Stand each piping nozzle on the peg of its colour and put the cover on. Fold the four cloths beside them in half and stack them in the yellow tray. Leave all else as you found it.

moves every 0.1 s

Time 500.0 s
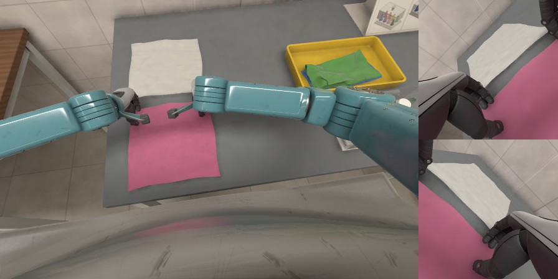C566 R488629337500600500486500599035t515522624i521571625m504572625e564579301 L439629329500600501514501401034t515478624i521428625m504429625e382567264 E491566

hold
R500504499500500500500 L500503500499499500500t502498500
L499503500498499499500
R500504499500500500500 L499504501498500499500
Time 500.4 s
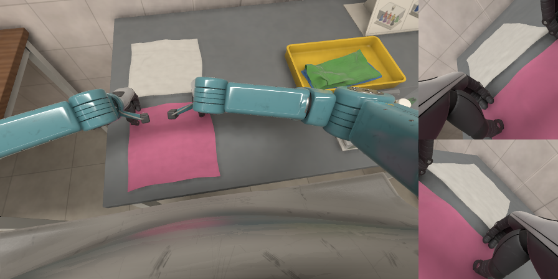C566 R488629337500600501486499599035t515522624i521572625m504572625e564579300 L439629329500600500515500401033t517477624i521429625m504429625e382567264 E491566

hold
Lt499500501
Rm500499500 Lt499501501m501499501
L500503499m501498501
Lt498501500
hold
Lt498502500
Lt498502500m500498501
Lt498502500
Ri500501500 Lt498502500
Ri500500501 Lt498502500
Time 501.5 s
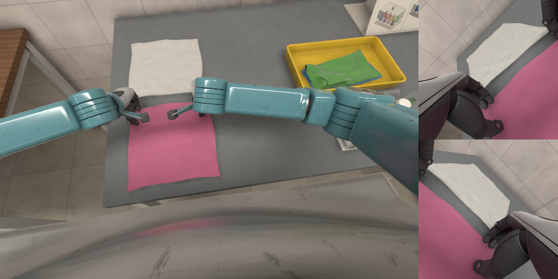C566 R488629337500600501486499599035t515522624i521572626m504572625e564579300 L439629329501600500514500401034t515478624i521429625m504429625e382567264 E491566

Ri500500501
Ri500499500
Ri500500499 Li500498501m499498501
Rt501500500
hold
Lt501500500
L499504500t501499500i500498500m500498501
hold
Rm501499499
Lm500497501
Rt501500501 Lt501499500
hold
Rm500501501
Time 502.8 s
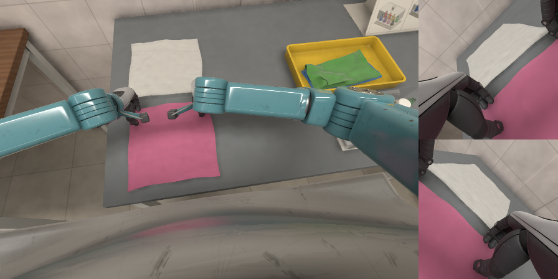C566 R488629337500600500486500599034t515523625i521572625m505571625e564579300 L439629329501600500514500401034t515478624i521429625m504429625e382567264 E491566

Rm499501501
hold
hold
Lm500497500
Rt501498500 Li501498500
R501504500
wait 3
Lm500498501
Rt502498500
L500503500500500501500m500499501
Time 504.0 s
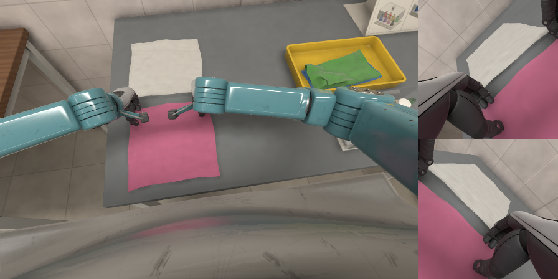C566 R488629337500600500485500599034t515523624i521572625m504571625e564579300 L439629329501600500514499401035t515478624i521429625m504428625e382567264 E491566

Lt501499500i500498501
Rm500501500 L500504500
R501504500t502498500
hold
Li499498500m500499501
Rt501498500
Rt501503500i500498500m500499500
Rt501508499i500496499m500498499 Lt501498499i500498500
Rt501516497i500491498m500495499 Lt500494500i500504500m500505500
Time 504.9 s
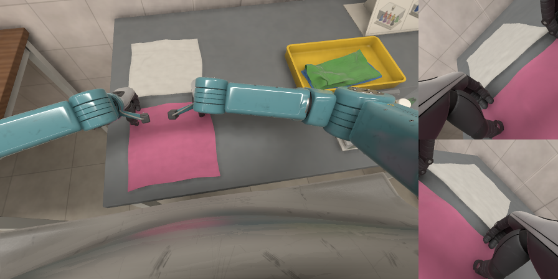C566 R488629337500600501485499599033t515523624i521571625m504571625e565579300 L439629329500600500514500401035t515478624i521428625m504428625e382567264 E491566

Rt502526493i499484496m500492498 Lt500495500i500505500
R500504502t503530489i499483495m500491497 L500503499m500506500
R500503501t503522492i500486496m500491498 L500504498t500496500i500506500m500506500
Ri500491497m500492498 Lt500495500i500506500m500501500
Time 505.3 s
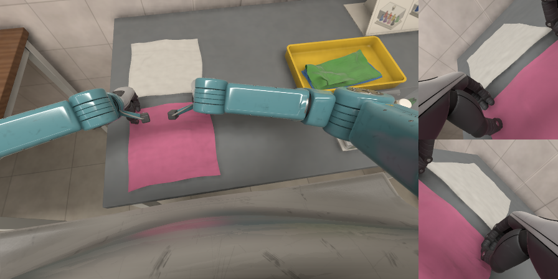C566 R488630337500600501486500599000t517547617i520557621m504562622e564579300 L439629329500600501514501401026t515474625i521433626m504431626e382567264 E491566

Rt498482507i501509504m500505503 Li500505500
R499500500t498483507i500507504m500505504 L500500500500500500500t500498499i500502499m500504499
Rt500497502i500500501m500501502 Lt500496499i500503499m500505499
Rt502518494i500491497m500494499
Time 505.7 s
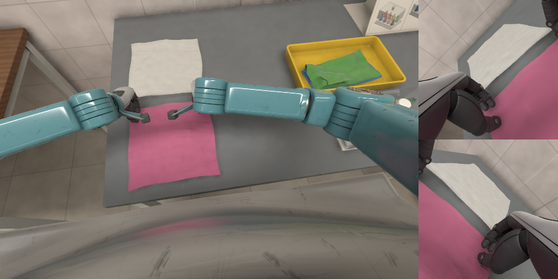C566 R488629337500600501486499599009t515536623i521559624m504562624e564579300 L439629329500600501514501401019t515469624i521437625m504434625e382567264 E491566

Rt504528488i499484494m500490497
Li500501500m500501500
Rt499484505i500507503m500505503 Lt501488496i500508497m500505498
R501500500i501508503m500508503 L500499500t500501500i501500500m500502500
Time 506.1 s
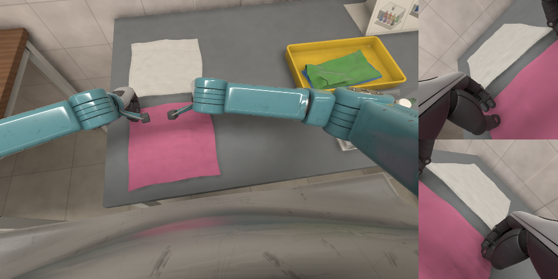C566 R488629337500600501486499599000t515548619i520556623m504554622e564579300 L439629329500600501514501401015t515467624i521439625m504436625e382567264 E491566

R501498500i502509503 L500498500499500500500t500495499i500503500m500502500
R501497501499500500500i502509502 L500497499t499507502i500495502m500499501
R501496500i501507501 L500497499t500500501i500499500m500501500
R500497500i500503500 L500498499t500505502i500497501m500500501
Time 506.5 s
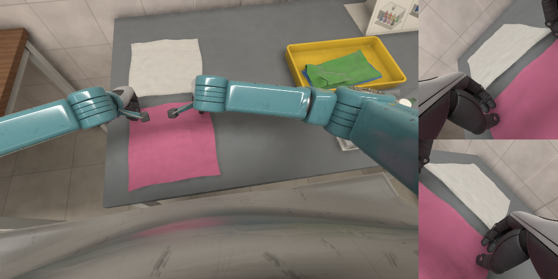C566 R488628337500600500486500599016t515532624i522564626m504562625e565579300 L439628329500600500514500401010t515465623i521440625m504438625e382566264 E491566

Ri499498500 Lt500503501
Ri499496499 L500500500499500500500
hold
L500500500
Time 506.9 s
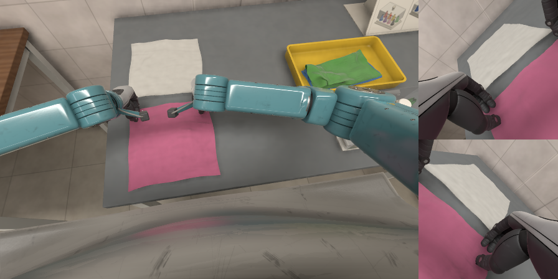C566 R488628337500600500486500599016t515531625i521563625m504562625e565579300 L439627329500600499514499401015t515468624i521438626m504438626e382566264 E491566

Rt500498500i500501500m500502500 Lt500501500i500499500m500499500
Rt500493500i500507500m500507500 Lt500507500i500494500m500494500
Rt500490500i500510500m500510500 Lt500511500i500489500m500489500
hold
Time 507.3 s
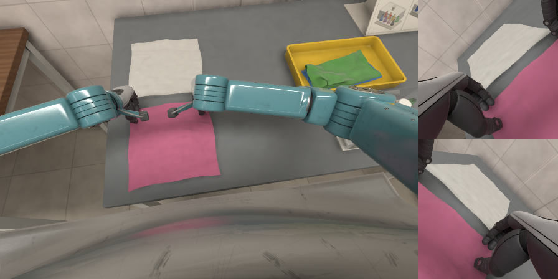C566 R488628337500600500486500599027t515526625i521568625m504568625e565579300 L439627329500600499514499401026t515474624i521433626m504433626e382566264 E491566

Rt500495500m500505500
hold
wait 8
R500500501t500496500i500504500m500503500 Lt500504500i500497500m500497500
R500501502499500500500t500491500i500509500m500508500 L500501501t500509500i500492500m500492500
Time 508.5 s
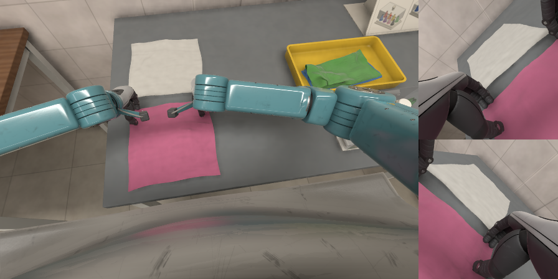C566 R488628337500600500486500599038t515520625i521573625m504574625e565579300 L439627329500600499514499401038t515480624i521426626m504426626e382566264 E491566

R500502502i500508500 L500502501499500499500t500508500
R500502502499500500500 L500502501
L499501500499500500500
hold
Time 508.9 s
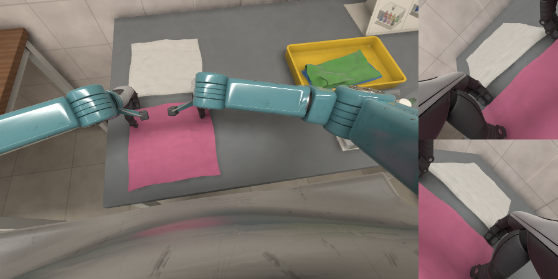C566 R488629337500600498485502599053t515513625i521581625m504581625e564579301 L439628329501600498514498401053t515487624i521419626m504419626e382566264 E491566

L500500500
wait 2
R500501500 L500501500
R500502500 L500502500
R500503500 L500503500
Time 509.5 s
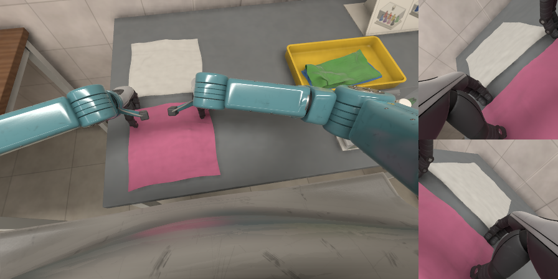C566 R488629337500600498486502599054t515512625i521581625m504581625e564579300 L439629329500600498514498401053t515488624i521419626m504419626e382566264 E491566

R500504500 L500504500
R500505500 L500504500
L500504499m500499500
R500504499m501501501
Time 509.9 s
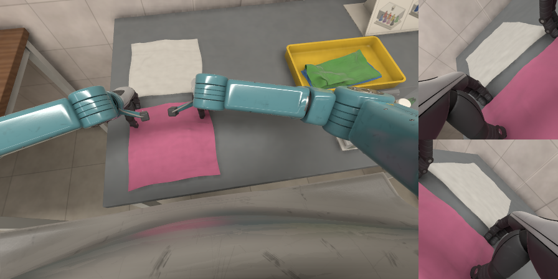C566 R488629338500600499486501599054t515512625i521581625m504580625e564579301 L439629329500600498514498401053t515488624i521419626m504419625e382567265 E491566

Rm501502501
Rt501500500 Li500499500
hold
Ri500501501 Lm501499500
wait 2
R500504500i500502500
Ri501502500 Li501499500
Rm500502501
Ri501502500m500502501 Lm500499500
Rm500502501
Ri501502499m500502500
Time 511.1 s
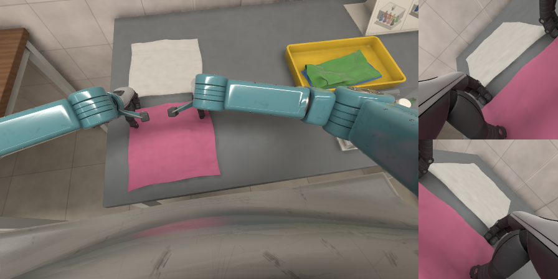C566 R488629338500600499486501599054t515512625i521581626m504581625e564579301 L439629329500600499514499401054t515488624i521419625m505418625e382567264 E491566

hold
Lm499499501
Ri499500501m499502501
Ri499499501
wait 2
Ri500499500
hold
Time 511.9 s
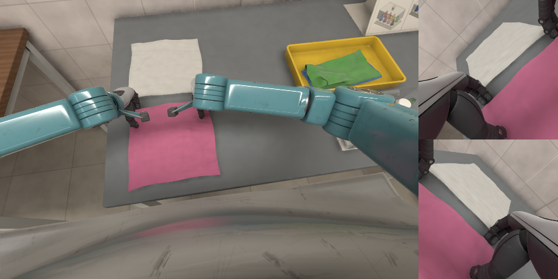C566 R488629338500600499485501599055t515512625i521582626m504581625e564579300 L439629329500600499514499401054t515488624i521419625m504419625e382567264 E491566

Ri500498500
Rm501503501 Li500500499
hold
Ri500498499m501503500
Rt500501500 Li500500501
hold
Rm500503501
Ri500501501
Rt499500500 L500504500500500500500
hold
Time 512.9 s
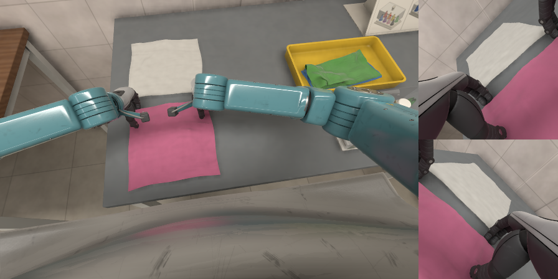C566 R488629338500600499486501599054t515512625i521580625m504582625e564579301 L439629329500600500514500401054t515488624i521419626m504419625e382567264 E491566

hold
Ri500502500
Li499500500
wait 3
R501504500500500500500i500503500
Rm500502501 L499503499500499500500t501499500
hold
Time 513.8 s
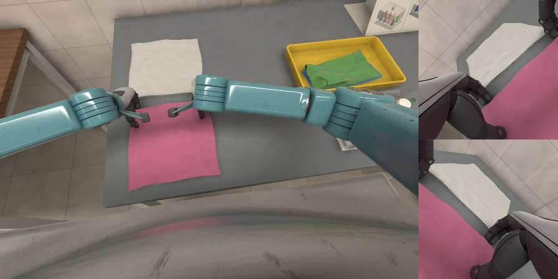C566 R488629338499600500486500599055t515512624i521582625m504582625e564579300 L439629329500600500514500401054t515488624i521419626m504419625e382567264 E491566

Ri500499500 L500504500
Li501500500m500499500
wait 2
Rt500503500i500497500m500497500 Lt501496500i500503500m500503500
Rt500505500i500495500m500495500 Lt501495500i500505500m500505500
Ri500495500
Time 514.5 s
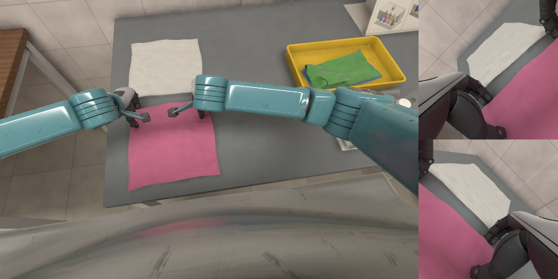C566 R488629338499600500486500599054t515512625i521580625m504582625e564579300 L439629329500600500515500401054t514488624i521419626m504419625e382567264 E491566

Ri500495500m500495500 Lt501499500i500505500m500505500
Ri500495500m500495500 L499503499i500505500m500505500
Rt500505500i500495500m500495500 Li500505500m500505500
Rt500500499i500495500m500495500 Li500506500m500505500
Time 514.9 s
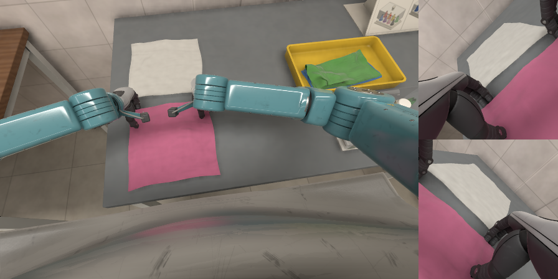C566 R488629338499600500485500599049t515513625i521574626m504579625e564579300 L439629329500600500515500401049t515488624i521422626m504426625e382567264 E491566

Ri500494500m500495500 Lm500505500
Ri500494500m500495500 L500504499i500506500m500505500
Ri500494500m500494500 Li500507499m500505500
Rt500500501i500493500m500495500 Lm500505500
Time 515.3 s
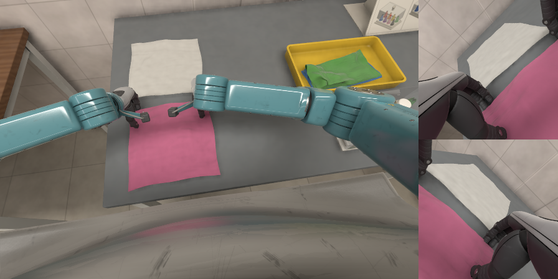C566 R488629338499600500486500599044t515513624i521570626m504573626e564579300 L439629329500600500515500401045t515489624i521424626m504433625e382567264 E491566

Ri500492500m500495500 Li500507499m500505500
Ri500491499m500495500 Li500505500m500505500
Ri500489499m500494500 Li500504500m500505500
Ri500488499m500494500 Li500504500m500506500
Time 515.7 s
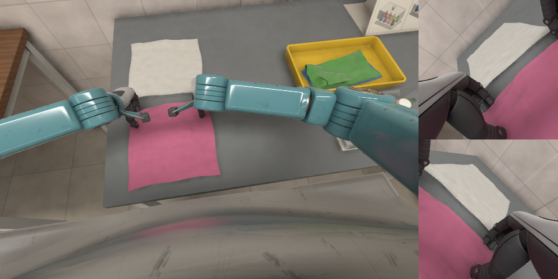C566 R488629338499600500486499599039t515513625i521567627m504567626e565579300 L439629329500600500515500401039t515489624i521431625m504437626e382567264 E491566

Rm500494500 Li500505500m500506500
R500505497499499499500i499487498m500494500 Li500504500m500506499
Ri499486498m500494500 L500505498i500505500m500506499
Ri499487498m500494500 Lt500499500i500505500m500506499
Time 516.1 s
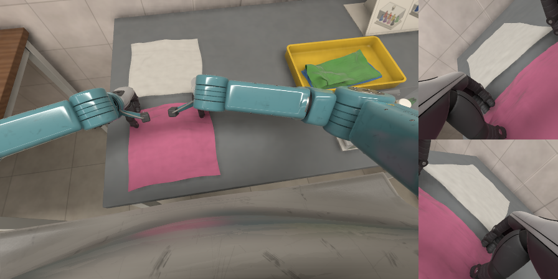C566 R488629338499600501485499599032t515513625i521560627m504560626e564579300 L439629330500600500515500401033t515488624i521436625m504442625e382567264 E491566

Ri500488497m500494499 Li500505500m500505500
Ri500489497m500494500 L500504498i500506499m500505500
Rt500507499i500494498m500498499 Li500507499m500505500
Rt500511499i499494498m500498499 Li500508499m500505500
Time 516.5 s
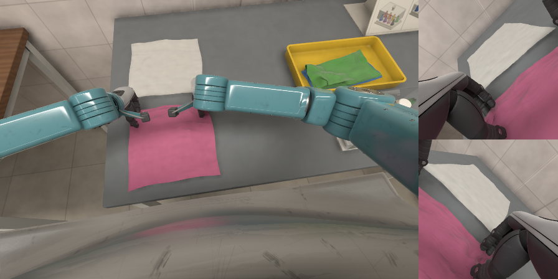C566 R488629338500600501485499599023t515514625i521549625m504555626e564579300 L439629330500600501515500401029t515488624i521438626m504448625e382567264 E491566

Rt501515498i499493497m500496498 Lm500505500
Rt501513499i499495498m500494499 Li500508499
Rm500494499 Li500508499
Rt501509499m500495499 Li500507499
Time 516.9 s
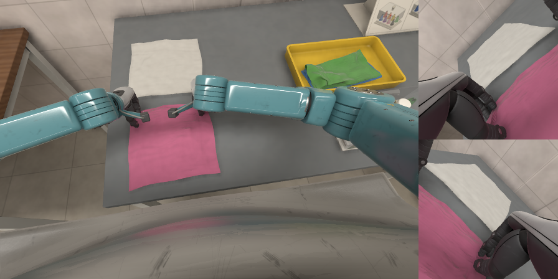C566 R488629337500600500485500599007t515524624i520540622m504551625e564579300 L439629330500600501515501401024t515488624i522443626m504453626e382567264 E491566

Rt501509498m500496499 Li499508499
Rt501509498m500496499 Li499509498
Rt501510498m500497500
L500505498t500489500m500502500
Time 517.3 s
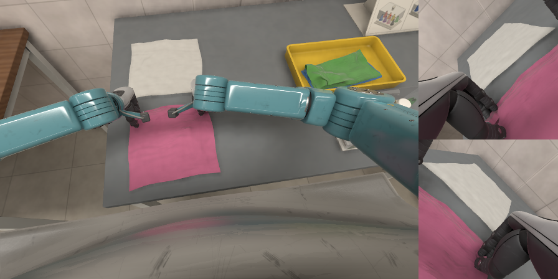C566 R488629337500600499485501599003t515526624i520541622m504547624e564579300 L439629330500600501515501401022t515487624i521447626m504453625e382567264 E491566

Rm500498500 Lt501485499i499506498m500503499
R501504501t501509499 Lt501483498i499505498m501504498
Lt501484498i500505498
Rm500499500
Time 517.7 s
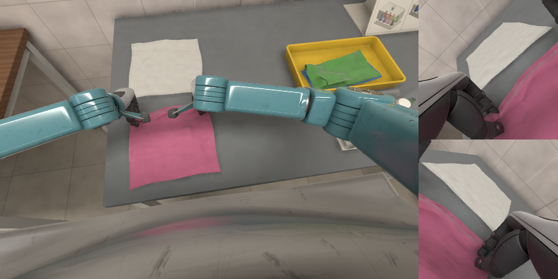C566 R488629337500600499485500599001t515528624i520542623m504545624e564579301 L439629329500600499515499401008t514480624i520456623m505457624e382567265 E491566

L499503502i500502499
Rt501508498 Lt502488498
Li500502499
R501504502 Lt501491498
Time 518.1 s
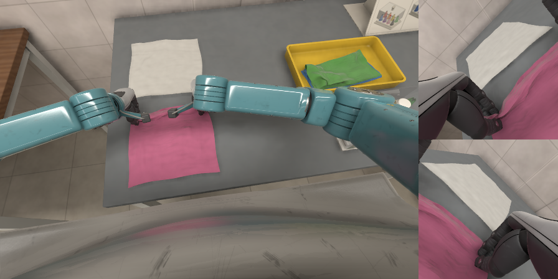C566 R488629337500600499485501599000t515528624i520542623m504545624e564579301 L439629329500600499515499401003t515475624i520458622m505457624e382567264 E491566

L499502502
Lt501492499
R501503502m500499500 L499503502t501492499
hold
hold
R501504502
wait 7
L499503501t501489498i499503499
Lt502480495i498509496m500503498
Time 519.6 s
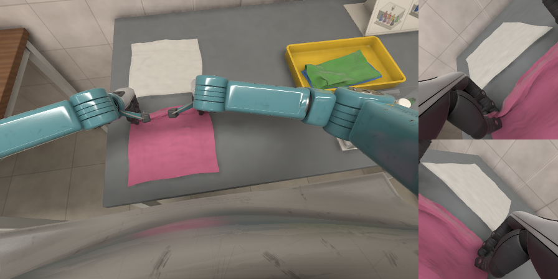C566 R488629337500600499485501599000t515528624i520542623m504544624e564579300 L439629329500600499515499401001t515473624i521457623m505457624e382567264 E491566

L499502501t503473491i498513493m500506497
L499502502501501501500t503473490i498514492
Lt503473490m500504497
hold
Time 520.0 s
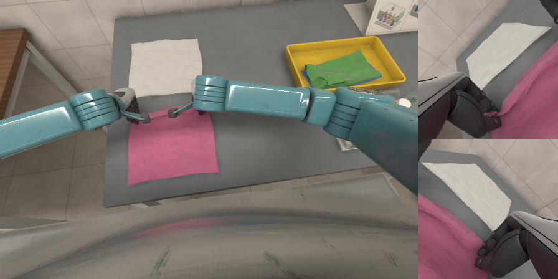C566 R488629337500600499485501599000t515528624i520542623m504544624e564579300 L439629329500600500514500401000t515471624i520457623m506459623e382567264 E491566

hold
R501501502
R501497502501501499500
R500494502
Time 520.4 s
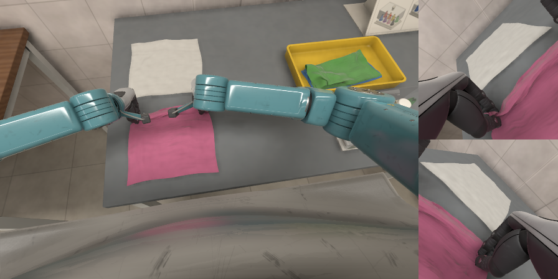C566 R488629337500600500485500599000t515529624i520543623m504544624e564579300 L439629329500600500514500401000t515471624i520457623m505459622e382567264 E491566

R500492501
hold
hold
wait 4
R499501501
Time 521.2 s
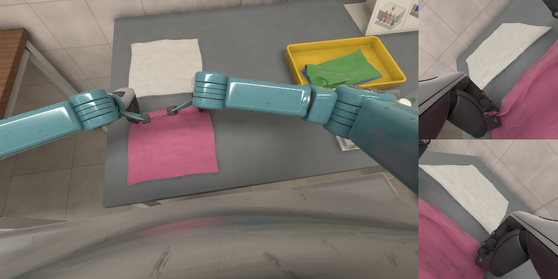C566 R488627338500600500486500599000t516530623i520543623m504544624e564579301 L439629329500600500514500401000t515471624i520457623m505459622e382567264 E491566

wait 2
R500500500
hold
Rt500504499i501501500m500503500
R500501501t500495501i502517504m500516503
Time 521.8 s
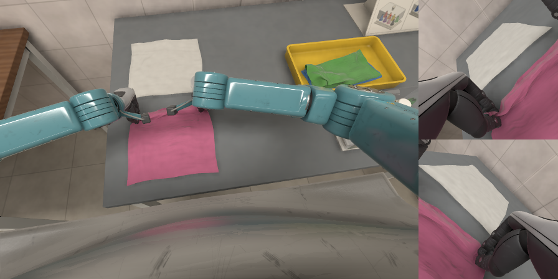C566 R488627338500600500486500599000t515530623i520543623m504546624e564579301 L439629329500600500514500401000t515471624i520457623m505459622e382567264 E491566

R500501502t500484501i501531504m500532502
R500500503t500480501i501540503m500534502
Ri499526499m500521499
Ri500514498m500512499
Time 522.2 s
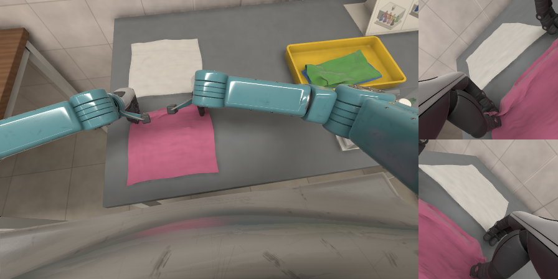C566 R488627339500600500486500599053t515512624i521580627m504579626e564579301 L439629329500600500514500401000t515471624i520457623m505459622e382567264 E491566

hold
Ri500502499
hold
hold
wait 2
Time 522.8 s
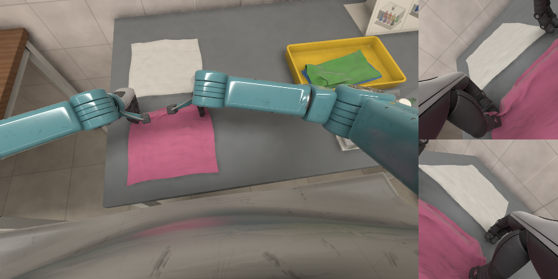C566 R488627338500600500486500599058t515510624i521583625m504583626e564579301 L439629329500600500514500401000t515471624i520457623m505459622e382567264 E491566

R500500499502500501500
R501499497504500501500
R502499494507500501500
R503499493508500501500
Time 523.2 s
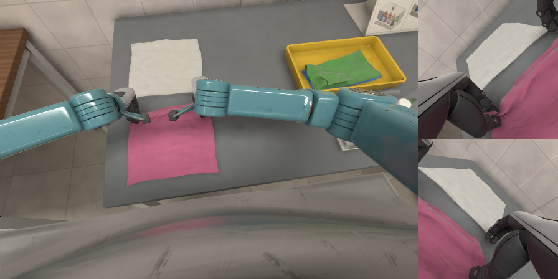C566 R489626337499600508486492599058t515510624i521583625m504583626e566580300 L439629329500600500514500401000t515471624i520457623m505459622e382567264 E491566

R503498493509500501500
R502498494508500501500
R501500494506500501500
R501502496504500501500
